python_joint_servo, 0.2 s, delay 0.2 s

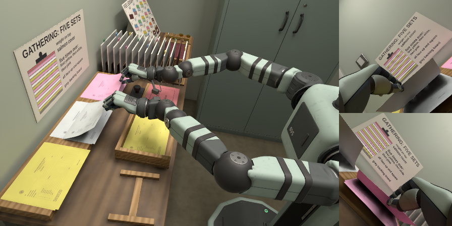R joints 89 38 82 72 3 33 -82, 774 -225 79, 70 0 -71, 71 0 70, 0, tips 13 32 105, 14 43 105, 5 37 58, -8 34 51. L joints 91 12 82 68 6 56 -74, 754 6 115, 76 -3 -65, -65 -6 -76, 0, tips 12 -34 106, 14 -46 106, 5 -37 58, -8 -35 51. Torso joints 611. Base. Camera 513 591 610, 4 -78 -63, -98 -14 11
right.servo_j([1.555, 0.670, 1.430, 1.257, 0.046, 0.575, -1.435])
right.gripper.move(0.000)
right.move_thumb(0.013, 0.032, 0.105)
right.move_index(0.014, 0.043, 0.105)
right.move_middle(0.005, 0.037, 0.058)
right.move_ring(-0.008, 0.034, 0.051)
left.servo_j([1.594, 0.201, 1.436, 1.178, 0.097, 0.975, -1.291])
left.gripper.move(0.000)
left.move_thumb(0.012, -0.034, 0.106)
left.move_index(0.014, -0.046, 0.106)
left.move_middle(0.005, -0.037, 0.058)
left.move_ring(-0.008, -0.035, 0.051)
torso.move(0.611)
base.move(0.000, 0.000, 0.000)

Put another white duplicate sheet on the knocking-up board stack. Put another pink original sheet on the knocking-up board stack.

right.servo_j([1.556, 0.670, 1.431, 1.258, 0.048, 0.576, -1.435])
right.move_thumb(0.014, 0.038, 0.102)
right.move_index(0.015, 0.039, 0.104)
left.servo_j([1.679, 0.271, 1.450, 1.444, 0.014, 1.253, -1.291])
left.move_thumb(0.013, -0.044, 0.103)
left.move_index(0.015, -0.036, 0.103)
